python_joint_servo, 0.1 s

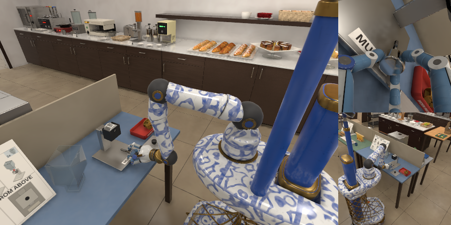R joints -25 71 4 123 22 -84 61, 547 163 44, 94 8 -34, 24 -84 48, 35, tips 0 -28 146, 19 11 146, -23 14 146. Torso joints 576. Base. Camera -39 641 761, 49 -69 -54, -81 -58 0
arm.servo_j([-0.438, 1.240, 0.071, 2.140, 0.381, -1.472, 1.058])
arm.gripper.move(0.035)
arm.move_thumb(0.000, -0.028, 0.146)
arm.move_index(0.019, 0.011, 0.146)
arm.move_middle(-0.023, 0.014, 0.146)
torso.move(0.576)
base.move(0.000, 0.000, 0.000)

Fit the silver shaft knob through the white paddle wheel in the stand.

arm.servo_j([-0.439, 1.213, 0.075, 2.170, 0.385, -1.474, 1.057])
arm.gripper.move(0.020)
arm.move_thumb(0.000, -0.013, 0.140)
arm.move_index(0.000, 0.001, 0.136)
arm.move_middle(-0.005, 0.003, 0.137)
